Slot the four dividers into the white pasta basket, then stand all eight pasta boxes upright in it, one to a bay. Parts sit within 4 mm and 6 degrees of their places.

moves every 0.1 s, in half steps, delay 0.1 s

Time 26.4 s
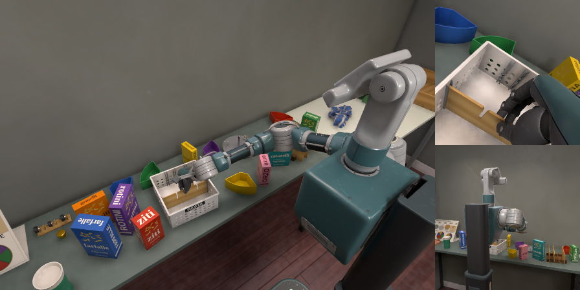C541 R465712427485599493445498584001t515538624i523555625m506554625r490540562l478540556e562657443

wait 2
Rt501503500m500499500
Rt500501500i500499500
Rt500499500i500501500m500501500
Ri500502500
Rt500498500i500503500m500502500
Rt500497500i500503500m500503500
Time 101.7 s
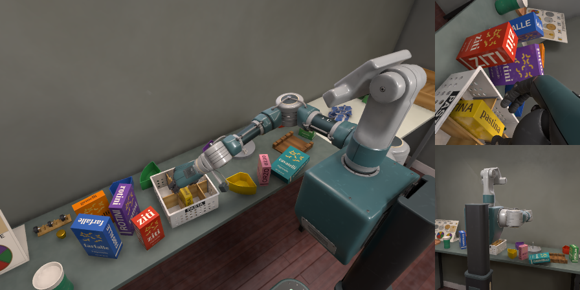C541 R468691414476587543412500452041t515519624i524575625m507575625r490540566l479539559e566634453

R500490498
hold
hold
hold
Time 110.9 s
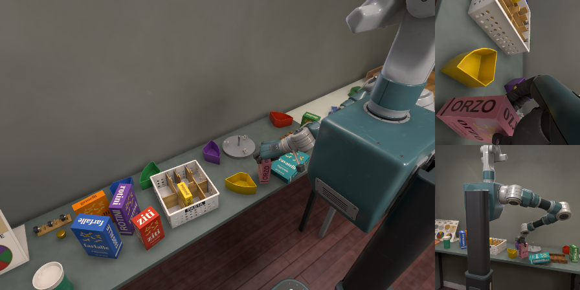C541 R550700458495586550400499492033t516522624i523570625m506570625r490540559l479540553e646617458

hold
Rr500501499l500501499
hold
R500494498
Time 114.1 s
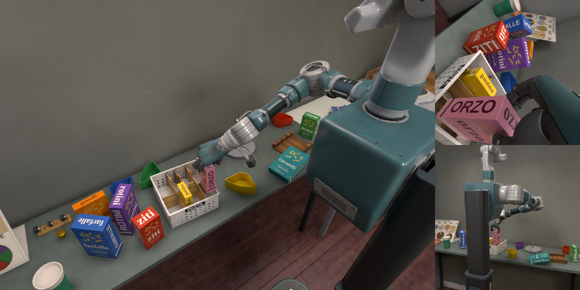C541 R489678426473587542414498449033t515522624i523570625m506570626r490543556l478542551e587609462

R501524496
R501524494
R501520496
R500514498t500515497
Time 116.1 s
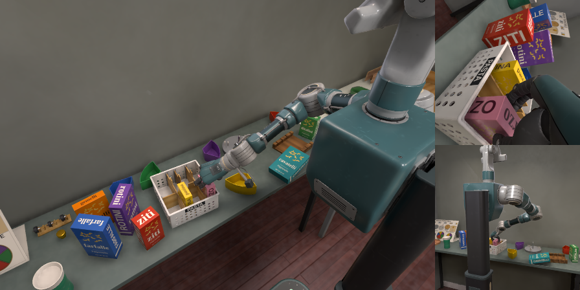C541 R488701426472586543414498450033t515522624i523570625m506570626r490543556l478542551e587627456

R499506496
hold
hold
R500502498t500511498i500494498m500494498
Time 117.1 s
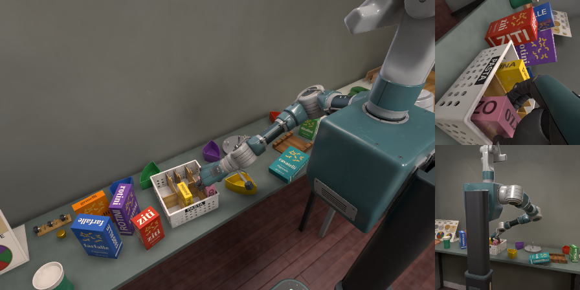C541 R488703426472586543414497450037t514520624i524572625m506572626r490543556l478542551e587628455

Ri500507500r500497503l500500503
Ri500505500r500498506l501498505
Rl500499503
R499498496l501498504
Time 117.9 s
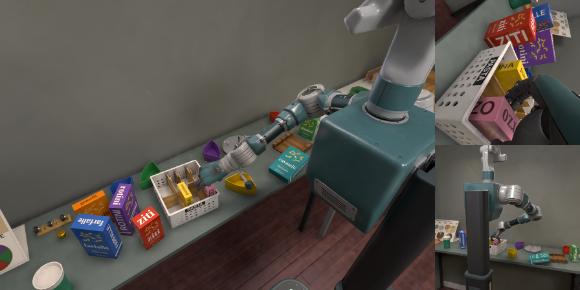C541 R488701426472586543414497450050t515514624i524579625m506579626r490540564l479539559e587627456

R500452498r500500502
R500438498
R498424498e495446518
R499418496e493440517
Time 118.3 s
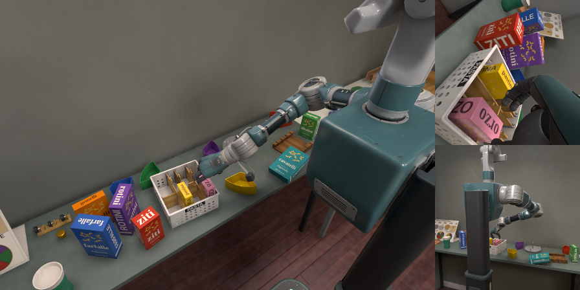C541 R488688426472586543414497450049t515515624i524579625m506579626r490540566l478539560e587618460

R499422496e496442516
R501432496e498450512
R500450498e499462508
R500470498
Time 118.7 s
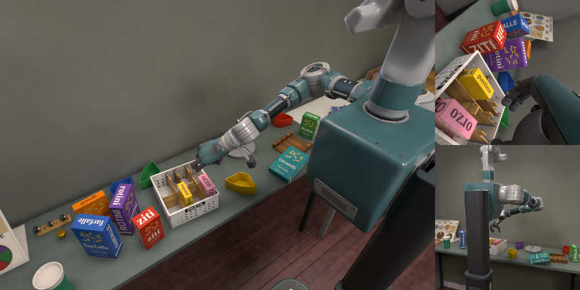C541 R488674426472586543414497450049t515515624i524579625m506579626r490540566l478539560e587609462

R498486498
hold
hold
hold
hold
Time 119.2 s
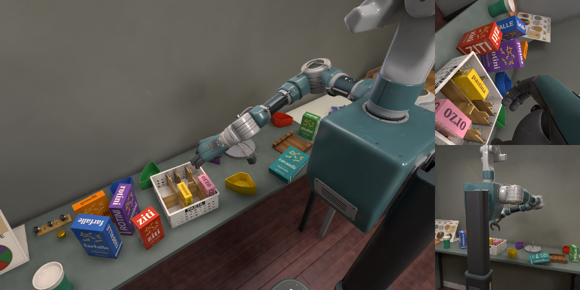C541 R488672426472586543414498450049t515515624i524579625m506579626r490540566l479539560e587606463

hold
R501510496e500510500
R501526496e500526500
R500542498e500540500
R500550498e500548500
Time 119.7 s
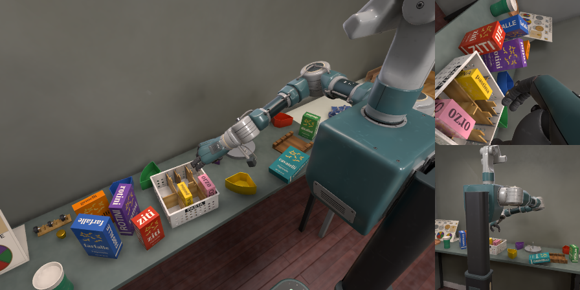C541 R488676426472586543414498450049t515515624i524579625m506579626r490540566l479539560e587609462

R500554498e500554498
R499548496e500548498
R498536498e500536500
R501528496e500530502
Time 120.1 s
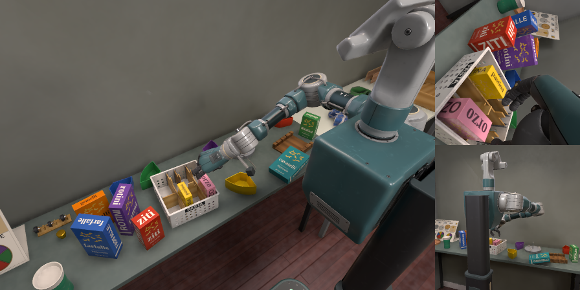C541 R488686426472586543414498450049t515515624i524579625m506579626r490540566l479539560e587620462

R501518496e500522502
hold
hold
hold
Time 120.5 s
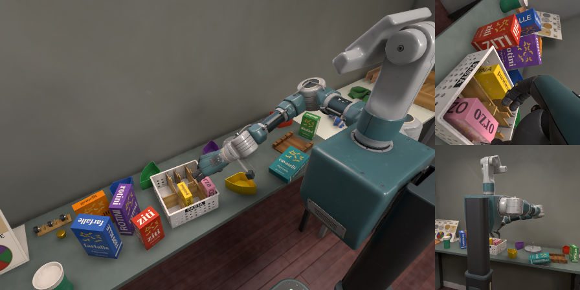C541 R488689426472586543414498450049t515515624i524579625m506579626r490540566l479539560e587624463

hold
R500500498t500499500
R507500505500502500500t500494500i500506500m500506500
R516498513498504502500t500488500i500512500m500512500
R533496525496508501500t500484500i500516500m500516500
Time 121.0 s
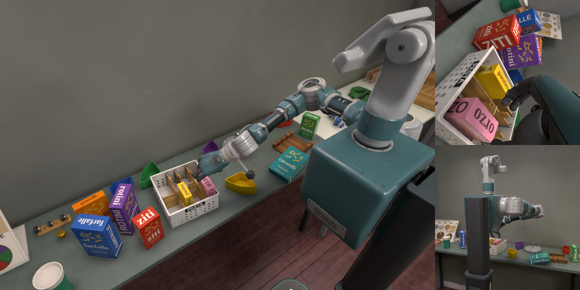C541 R489689426473586543413498450052t515513624i524580625m506580626r490540566l479539560e588624463

R547496535491510503500t500483500i500516500m500517500
R563496552490514502500t501486499i500512500m500514500
R574496562488518502500e597492516
R581496569488520502500i500503499e605488512
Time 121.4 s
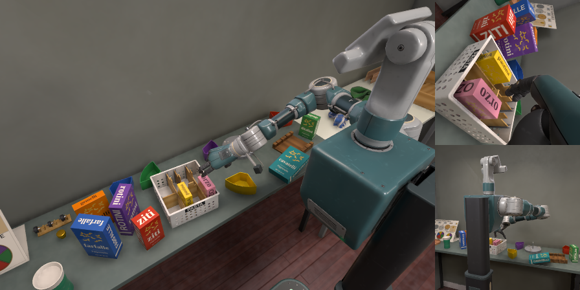C541 R499689434474588540410493457094t515493624i524601625m506601626r490540566l479539560e601624466

R585496569487520504500t500499500i500501500e609484504
R585498569487520504500e608486496
R584498571488520502500
R584500571488520500500
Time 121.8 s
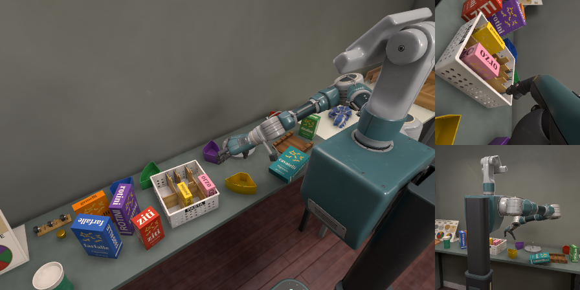C541 R519688451477591534405486473096t515490624i524604625m506605626r490540566l479539560e630621466

R584500571488520500500
R584500571488520500500
R584500571488522500500
R586500571488522500500e571466472
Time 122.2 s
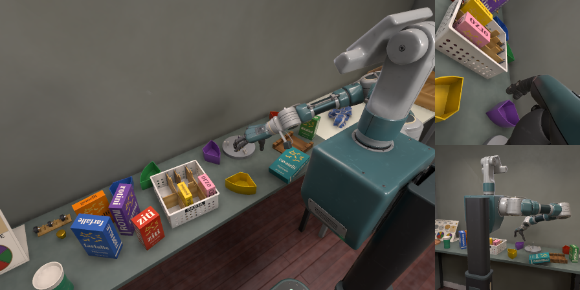C541 R535688465481594529402484487096t515490624i524604625m506605626r490540566l479539560e644617463

R586500571488522500500e561464473
R584498573490522501500e552468473
R582500571490520501500e549480473
R584500571490520499500e547490473
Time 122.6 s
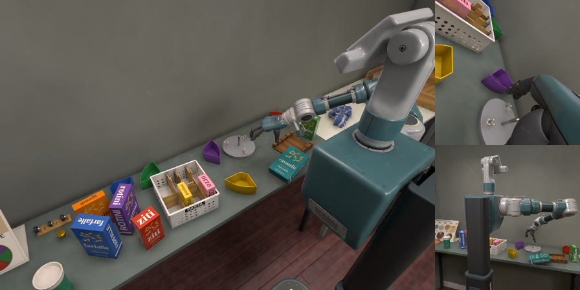C541 R554688481485596524402483505096t515490624i524604625m506605626r490540566l479539560e658611457

R585500569488522498500
R585500569488522498500
R585498569490522499500
R585498569490522497500
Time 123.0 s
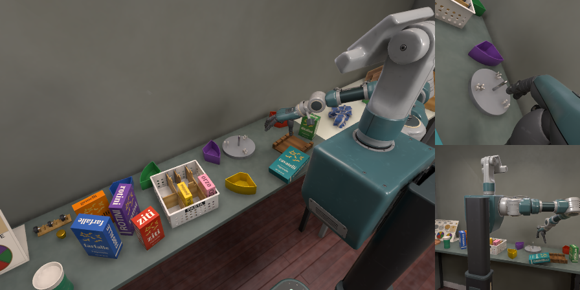C541 R572689497488598518404485522096t515490624i524604625m506605626r490540566l479539560e667610451

R585498569490522497500
R583500569490522497500
R582498571490522497500
R584498571490522497500
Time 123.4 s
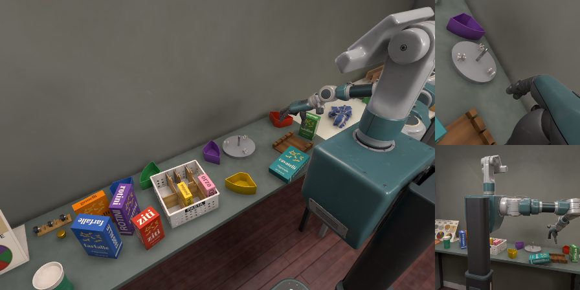C541 R593689515493599511409489540096t515490624i524604625m506605626r490540566l479539560e671611447

R585498569490522497500e490498511
R583498569493522495500
R577496566495520495500
R567500554495518495500
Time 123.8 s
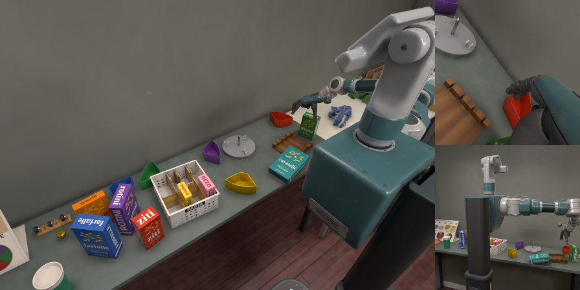C541 R609689529496600505415494553096t515490624i524604625m506605626r490540566l479539560e669611449

R552498542494514497500
R536498528496510497500
R522496517498506498500
R509498505
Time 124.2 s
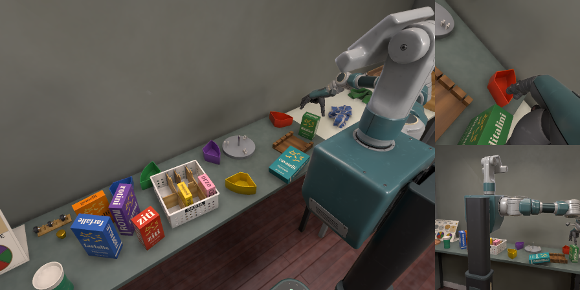C541 R621689539498600501421498562096t515490624i524604625m506605626r490540566l479539560e665612452

R502498498
hold
hold
R499502496
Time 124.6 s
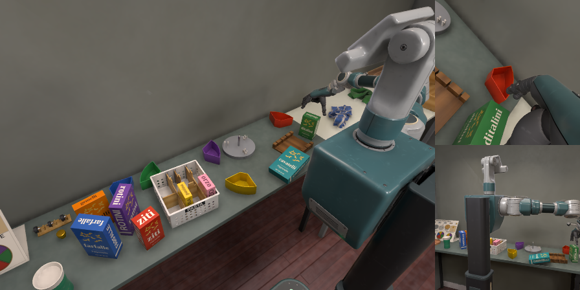C541 R622689540499600501422499563096t515490624i524604625m506605626r490540566l479539560e664613452

R499508496
R498518498
R498526498
R499532496502500498500
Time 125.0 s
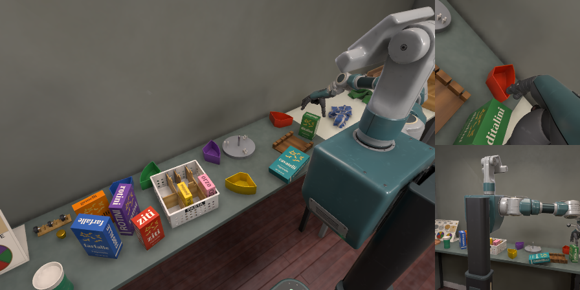C541 R622692540499600501422499563096t515490624i524604625m506605626r490540566l479539560e664614453

R499532496
R499528496e484514510
R499524496e485510508
R499516496
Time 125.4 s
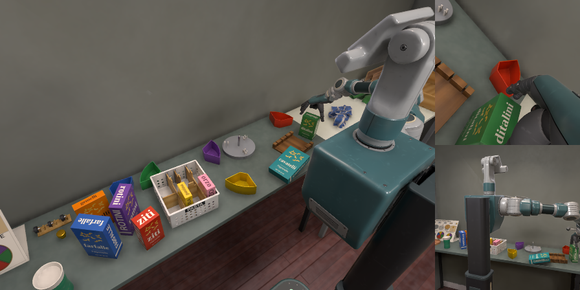C541 R622699540500600501422499563096t515490624i524604625m506605626r490540566l479539560e662616454

R501508496
R499502496
hold
hold
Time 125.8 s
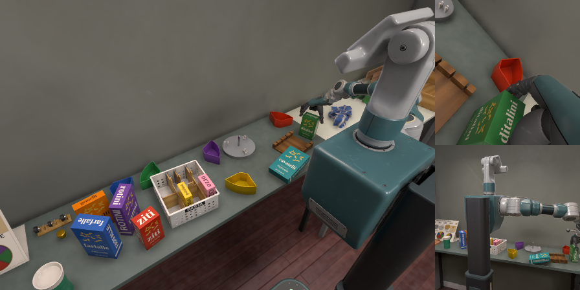C541 R622701540500600502422499563096t515490624i524604625m506605626r490540566l479539560e660617455

hold
hold
hold
R499496496
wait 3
Rt500505501i500494501m500496500
hold
Rt500506500i500495500
Rt500504500i500497500m500496500
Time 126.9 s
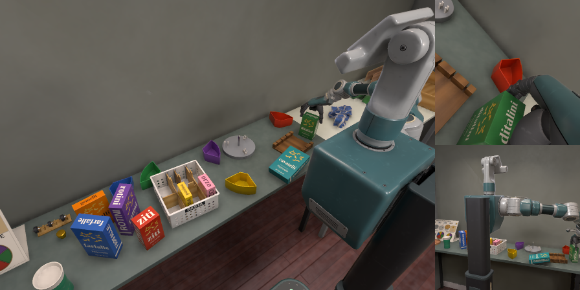C541 R622701540500600502422499563090t515494625i524598626m506601626r490540566l479539560e660617455

Rt500504500i500497500
Rt500505500i500496500m500496500
Rm500496500
Rt500504500i500497500m500496500
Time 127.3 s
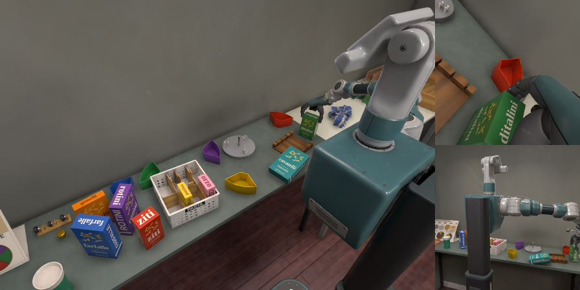C541 R622701540500600502422499563080t515500625i524594626m506597626r490540566l479539560e660617455

R499496496t500499500i500502500m500496500
Rm500496500
Rt500502500i499500500m500500499
Rt500511500i500495500m500497499r500500499l500500499
Rt500519501i500491501m500493500r500500497l501500497
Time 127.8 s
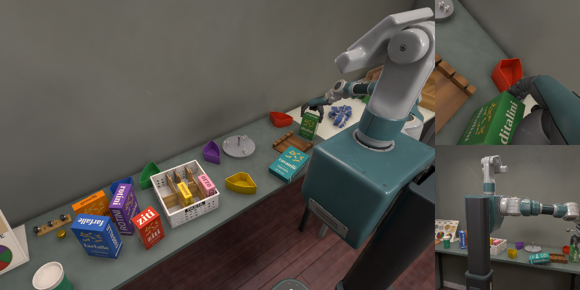C541 R622701540500600502422499563078t515501624i523594626m506594625r490540566l478539559e661617455

Rt500521500i500490501m500489500
R499494496i499490501r500500497l501501497
R499488496t501520499i499488500m500488499r500500497l501501497
R501482496i499489500
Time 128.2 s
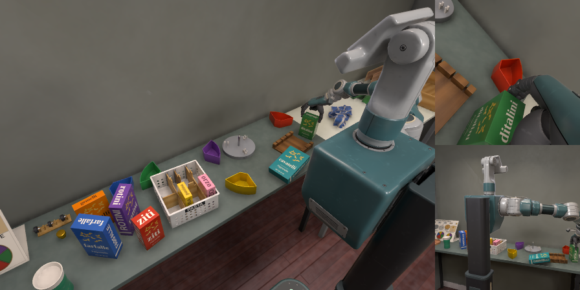C541 R622701540500600502422499563075t515503625i524593626m506593625r490540562l479540556e661617455

R501478496r500500497l500500498
R499476496
R499478496r500501497l500500498
R499484496
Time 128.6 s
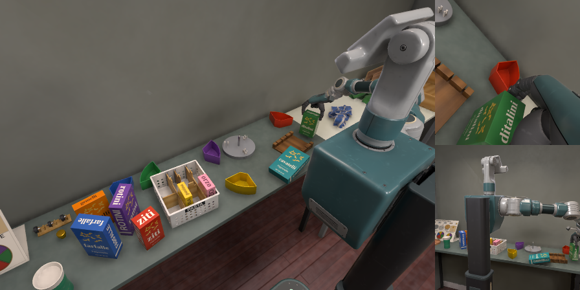C541 R622697540500600502422499563075t515503624i523592625m506592625r490540559l479540554e662616454

hold
Rr500501499l500501499
hold
hold
R499486496r500501499l500501499
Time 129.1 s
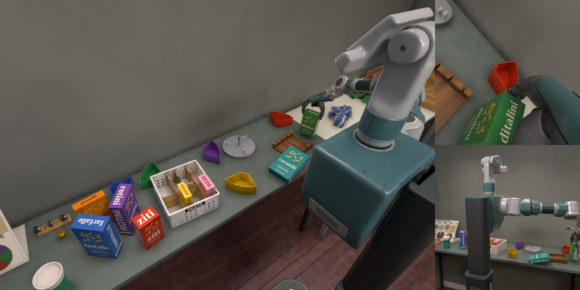C541 R622696540500600502422499563075t515503624i523592625m506592625r490541557l478541552e662615454

R499474494
R499456494
R495440491
R484430484500502500500
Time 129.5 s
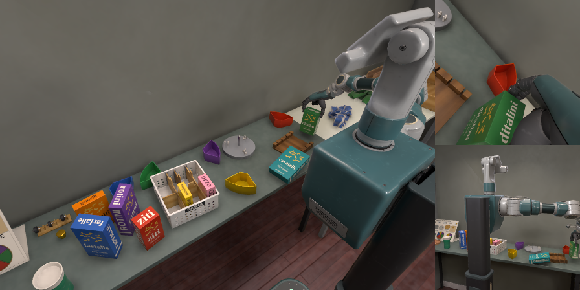C541 R622692540500600502422499563075t515503624i523592625m506592625r490542556l478542551e664613452

R474430474
R457440461500504500500
R443452449
R426468438500506500500
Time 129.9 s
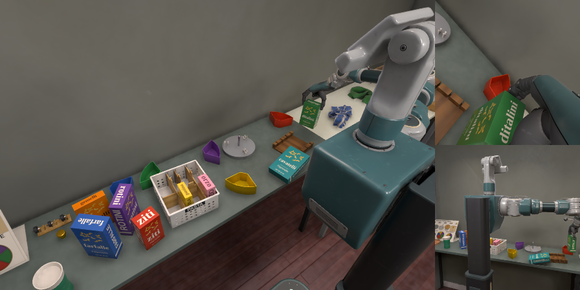C541 R617678536500600502423499564075t515503624i523592625m506592625r490542556l478542551e670609448

R417480431500506500500
R414486427498506502500
R412486426498508502500
R412488426500508500500
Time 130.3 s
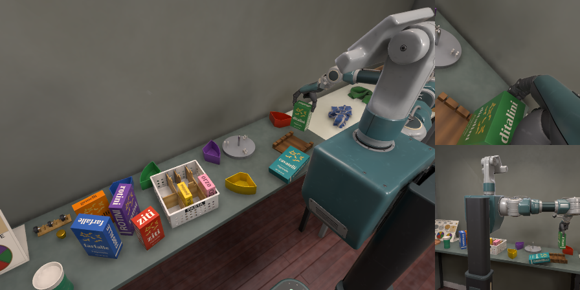C541 R600673522500600502426499567075t515503624i523592625m506592625r490542556l478542551e673608445

R412488426500506500500
R414486427500506500500
R414486427500508500500e468472524
R412488426498508502500e457466532
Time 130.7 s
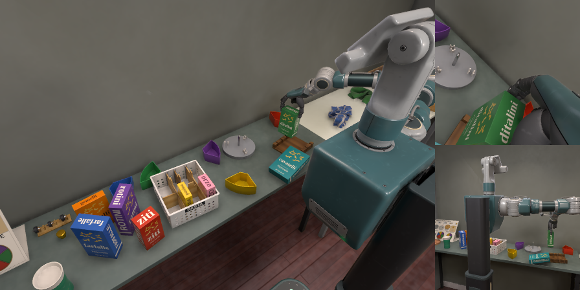C541 R582671507500600502429499570075t515503624i523592625m506592625r490542556l478542551e670607448

R412486428498506502500e453474533
R414490427498506500500t502521500r499501500e448486535
R414486427500508500500e436482537
R414486425500508500500e426480537
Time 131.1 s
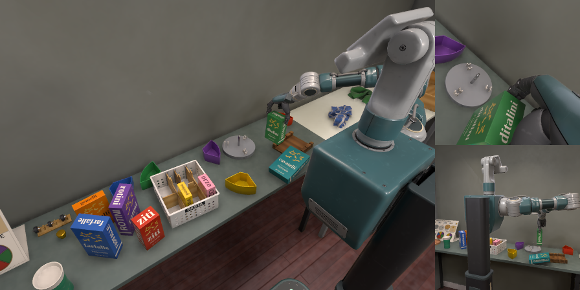C541 R564669491500600501432499574075t515503624i523592625m506592625r490542556l478542551e660602455

R414486427500506500500e416482536
R412486426500506500500e408486535
R414488427500506500500e403486530
R414488427500506500500e397482523
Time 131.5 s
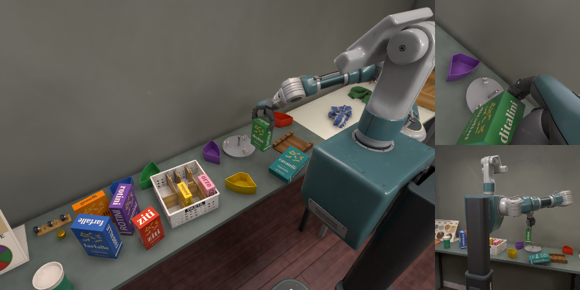C541 R545666476500600501436499577075t516502625i523592625m506592625r490543556l478542551e642598463

R414488427500508500500e390486518
R414486427500508500500e385486509
R414486427500506500500e387490501
R414488427500506500500e386492493
